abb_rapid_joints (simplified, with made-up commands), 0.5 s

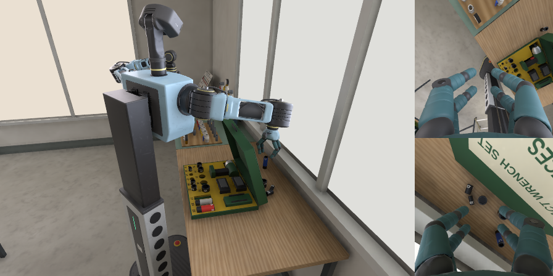R joints 79 47 -98 81 -91 82 118, 489 -278 207, -18 -3 -98, -11 99 -1, 50, tips 19 -33 131, 19 33 131, -19 33 131, -19 -33 131. L joints 86 85 -65 134 104 -105 160, 331 301 437, 0 0 -100, 34 -94 0, 24, tips 19 20 131, 19 -20 131, -19 -20 131, -19 20 131. Torso joints 856. Base. Camera -451 -783 812, 63 64 -45, 71 -70 -1
T_ROB_R: MoveAbsJ [78.6,46.7,-98.3,80.6,-90.6,81.7,117.9], v10, fine, tool0;
T_ROB_R: g_MoveTo 49.8;
T_ROB_R: Set_thumb [18.9,-32.8,130.9];
T_ROB_R: Set_index [18.6,33.2,131.1];
T_ROB_R: Set_middle [-18.6,33.3,131.3];
T_ROB_R: Set_ring [-18.6,-33.2,131.3];
T_ROB_L: MoveAbsJ [85.6,85.1,-64.8,133.6,104.3,-105.1,160.2], v10, fine, tool0;
T_ROB_L: g_MoveTo 24.1;
T_ROB_L: Set_thumb [18.5,20.1,130.7];
T_ROB_L: Set_index [18.6,-20.2,131.1];
T_ROB_L: Set_middle [-18.6,-20.2,131.0];
T_ROB_L: Set_ring [-18.6,20.1,130.8];
Set_torso [855.5];
Set_base [0.0,0.0,0.0];

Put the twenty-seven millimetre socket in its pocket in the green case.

T_ROB_R: MoveAbsJ [65.2,38.7,-100.0,64.9,-95.4,64.4,112.8], v300, fine, tool0;
T_ROB_R: g_MoveTo 50.0;
T_ROB_R: Set_thumb [19.0,-33.1,130.8];
T_ROB_R: Set_index [18.6,33.9,130.9];
T_ROB_R: Set_middle [-18.6,33.3,131.4];
T_ROB_R: Set_ring [-18.6,-33.7,131.1];
T_ROB_L: Set_index [18.6,-20.7,130.8];
T_ROB_L: Set_middle [-18.6,-20.6,130.8];
T_ROB_L: Set_ring [-18.6,20.9,130.3];
